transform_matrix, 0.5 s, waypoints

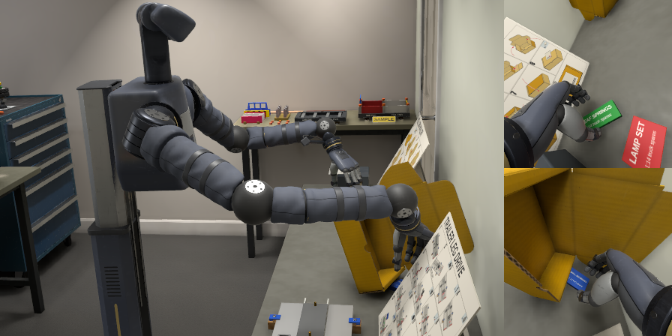R 658 -248 89, -13 9 -99, 61 79 -1, 40, tips 15 19 125, 21 74 126, 4 74 125, -13 75 122, -27 76 109. L 549 380 59, 0 0 -100, -60 80 0, 64, tips 15 -7 124, 21 -86 125, 4 -86 126, -12 -87 122, -27 -89 109. Base. Camera 446 -1646 736, -9 96 -28, 100 8 -6
right matrix: -0.779 0.613 -0.134 0.658 0.606 0.790 0.091 -0.248 0.161 -0.010 -0.987 0.089; gripper: 0.040; thumb: 0.015 0.019 0.125; index: 0.021 0.074 0.126; middle: 0.004 0.074 0.125; ring: -0.013 0.075 0.122; little: -0.027 0.076 0.109
left matrix: -0.802 -0.597 0.000 0.549 -0.597 0.802 -0.002 0.380 0.001 -0.001 -1.000 0.059; gripper: 0.064; thumb: 0.015 -0.007 0.124; index: 0.021 -0.086 0.125; middle: 0.004 -0.086 0.126; ring: -0.012 -0.087 0.122; little: -0.027 -0.089 0.109
base: 0.000 0.000 0.000

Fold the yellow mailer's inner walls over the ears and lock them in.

right matrix: -0.808 0.497 -0.316 0.605 0.464 0.868 0.179 -0.267 0.364 -0.002 -0.932 0.137; gripper: 0.037; thumb: 0.015 0.021 0.125; index: 0.022 0.073 0.126; middle: 0.004 0.072 0.125; ring: -0.013 0.073 0.122; little: -0.027 0.075 0.109
left matrix: -0.802 -0.597 0.000 0.548 -0.597 0.802 -0.002 0.380 0.001 -0.002 -1.000 0.060
